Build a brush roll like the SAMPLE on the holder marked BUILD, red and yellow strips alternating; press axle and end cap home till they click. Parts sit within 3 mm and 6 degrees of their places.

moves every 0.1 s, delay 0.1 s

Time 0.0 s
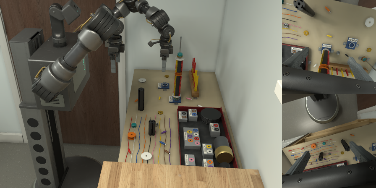C532 R471682603500600500510500599110e466603540 L536705652500600500510500599110e491623693

hold
R500498500 L500498500
R500494500e500494500 L500494500e500494500
R500488500e500488500 L500488500e500488500
R499482500e501481500 L499481500e500481500
R499477500e500478500 L499477500e500478500
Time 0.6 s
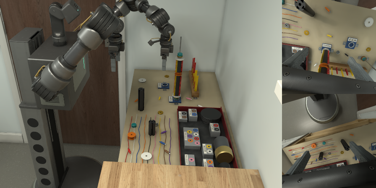C532 R471679603500600500510500599110e466599540 L536702652500600500510500599110e491619693

R500472500e497474500 L500471499e499474499
R500472500e497475500 L500472499e499475499
R500475499e499476500 L500475500e499476500
R500477499e501478500 L500478500e500478500
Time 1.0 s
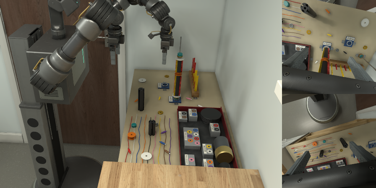C532 R471668603500600500510500599110e465589539 L536691652500600500510500599110e490609693

R500478500e500478500 L500478500e500478500
R500479500e500478500 L500479500e500479500
R499478500e500478500 L500478500e500478500
R499478500e500478500 L500477500e500478500
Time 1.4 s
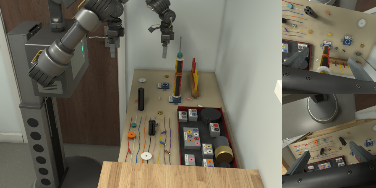C532 R471660603500600500510500599110e465583539 L536684652500600500510500599110e490602693

R500479500e501478500 L500478500e500478500
R500478500e500478500 L500478500e500477500
R500477500e500478500 L500478500e500478500
R500478500e500478500 L500478500e500479500
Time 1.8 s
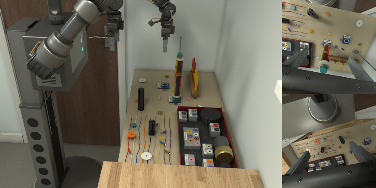C532 R471652603500600500510500599110e465574539 L536675652500600500510500599110e490593693

R500479500e500478500 L499479500e500479500
R500479500e500478500 L499479500e500478500
R500479500e501478500 L500478500e500478500
R500480500e502479500 L500479500e501479500
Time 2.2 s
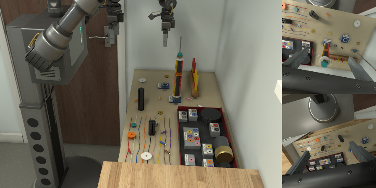C532 R471642603500600500510500599110e465563539 L536665652500600500510500599110e490582693

R499484500e504481500 L500484500e502481501
R500490500e503487500 L500490500e502487501
R500495500e502494500
hold
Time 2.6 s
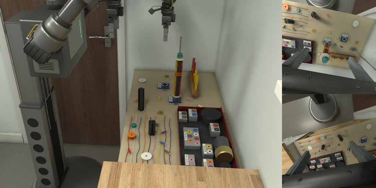C532 R471636603500600500510500599110e466557540 L536659652500600500510500599110e491577693

hold
hold
hold
L488511479491501508500
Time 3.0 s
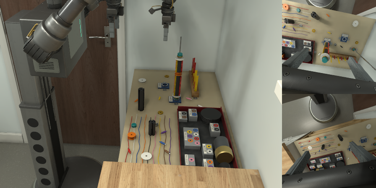C532 R471636603500600500510500599110e467557540 L536659653500600500510500599110e491577694

L477523459482502517500
L471528450477502522500
L471523452476503523500
L469517454476503523500e515542509
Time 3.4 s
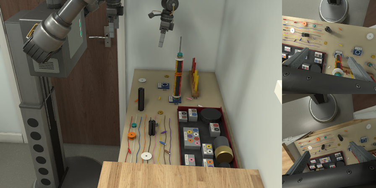C532 R471636603500600500510500599110e466557540 L527669635475593474509529595110e497590696

L466514454475503524500e514547509
L464513454474502524500e513557512
L463513456473501525500e510566513
L463514459472500524500e505572516
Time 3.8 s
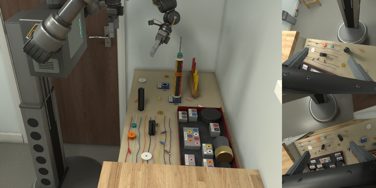C532 R471636603500600500510500599110e466557540 L513674617447566447498561579110e503611700

L462515462472499523500
R500500500 L461517465473496522500
R500503499500502500460 L462519467475493520500e482594514
R505519496502511503460 L463522469477487519500e470595517
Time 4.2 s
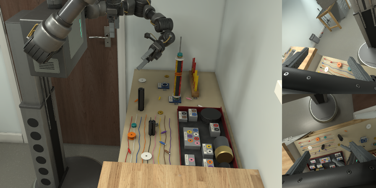C532 R471637603500600500511500599110e467558539 L498681603436526428474581553110e500643705

R512536493504522506460 L466524471478482517500e459592517
R517547492506528508460 L470528475481476516500e446588519
R519548492506530508460 L476530479484471515500
R517547491506530508467 L479531484489469513500
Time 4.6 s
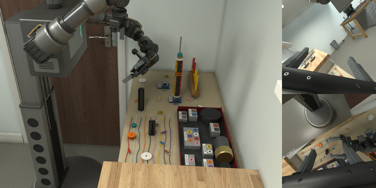C532 R477653600492599508544496590058e480572533 L486692592458493409446582519110e482678712

R516547492506530507500 L480533487492468512500
R515546492506529507500 L480536489497466510500
R517548492506529507500 L479541491501464510500
R519547492506530507500 L479542494506465510500
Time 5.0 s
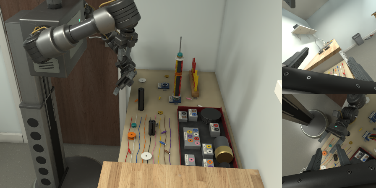C532 R484672598487597520577497564040e490592522 L478706588503484401434574486110e455698715

R519547492506530507500 L477542498509467510500e430533494
R520547493507529504500 L473543501514470511500
R520547493509529501500 L469544505518472513500
R521547492510530499500e499548468 L465545511522476515500
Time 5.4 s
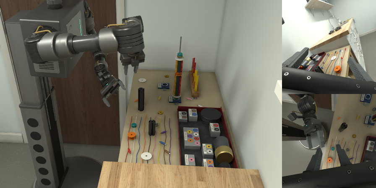C532 R491689595490594532594499533040e493607514 L470720588540500408433568471110e435707713

R521546492510530498500 L463544516524480517500e432509486
R522546492509529498500 L461543522525485518500e440505489
R522548492509530499500 L459542528525489520500
R524546492510530498500 L461536533524492520500
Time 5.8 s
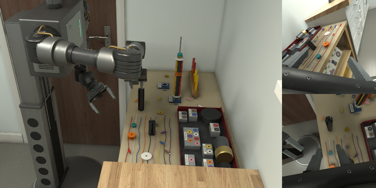C532 R500710592509588546599496487040e491632500 L453740596556544430423559476110e403711707

R523546491510530498500 L462532536522495520500
R522546490510529498500 L463528540521497521500
R521543491509527498500 L463525544520499521500
R514528494506518498500 L464520545519500521500
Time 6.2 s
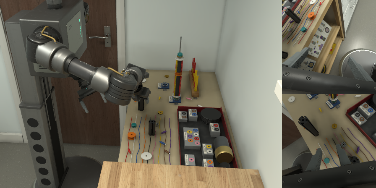C532 R509728588530582549586500448040e483654493 L438751612542576450410541486110e389707708

R507510498 L466515543517500519500
L478508528511500513500
R501499501500500500500 L491503512
hold
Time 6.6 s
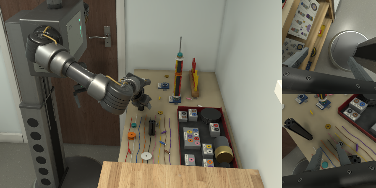C532 R511731587534580549582500443040e482657492 L428755623526589462404525492110e381705708

R501500500
hold
L500500500
hold
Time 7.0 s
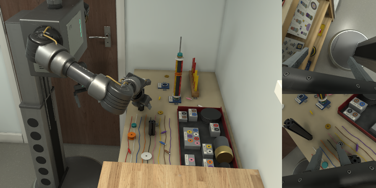C532 R511731587534580549582500443040e482657492 L429755624526589463404525492110e381705708

R499499500
hold
hold
hold
B496500500
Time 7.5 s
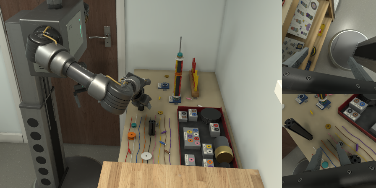C532 R511731587534580549582500443040e482657492 L429755624526589463404525492110e381705707

B484500500
B468500500
R496497501 B455500500
B449500501
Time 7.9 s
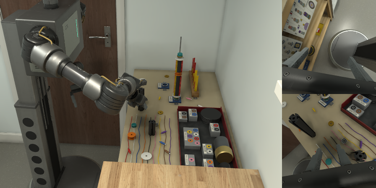C532 R500732588533581549582501443040e470657494 L418755625526589463403525492110e369705709

B451500501
B460500500
B474500500
B489500501
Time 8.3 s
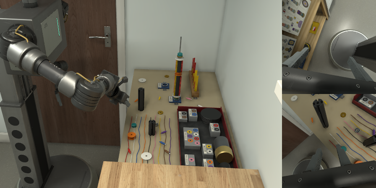C532 R481730591534580549582500443040e453657496 L399755627527589463404526492110e351705710

B499500505
B502500512
B501500521
B500500530
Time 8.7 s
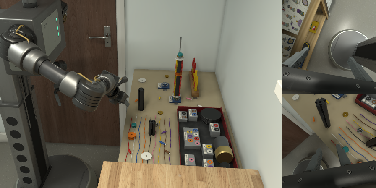C532 R482731594532580550584500446040e456657499 L399755628528589464404525489110e348705710

R498499501 B500500537
B500500544
B500500551
R501501501 B500500557
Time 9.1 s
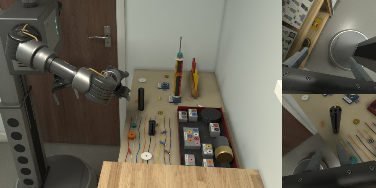C532 R482731610526580554590500457040e469657511 L396755632532589467406525477110e335705707

Re502497502 B500500563
L499500501e502501501 B500500568
Le502500501 B500500573
B500500575
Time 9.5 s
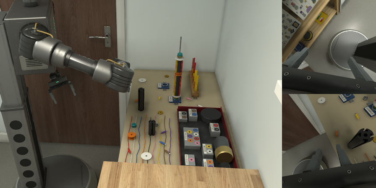C532 R479731634515580558597500476040e486656535 L389755638538589475413525458110e315705700

R500500500 B500500579
L499500500500499500500 B500500582
L499500500 B500500583
B500500584
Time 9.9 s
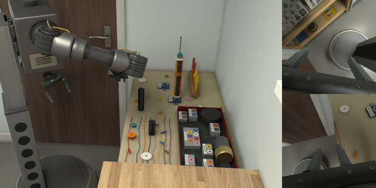C532 R470731658502580559600500496040e496656558 L382755643542589483424525440110e299705690

B500500584
B500500583
B500500582
B500500580
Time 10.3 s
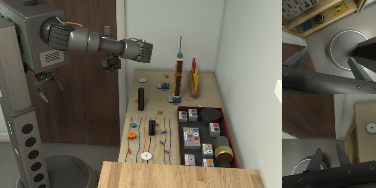C532 R451731685485581558597500524040e504656602 L370755647545589496443525421110e276705666

B500500578
B500500573
B500500568
B500500564
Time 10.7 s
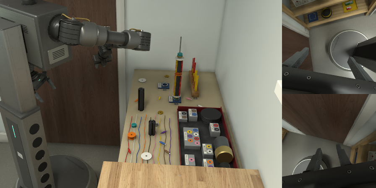C532 R434731701474581553590500543040e503656626 L362755648545589505460525412110e267705650

B500500557
B500500552
B500500545
B500500538
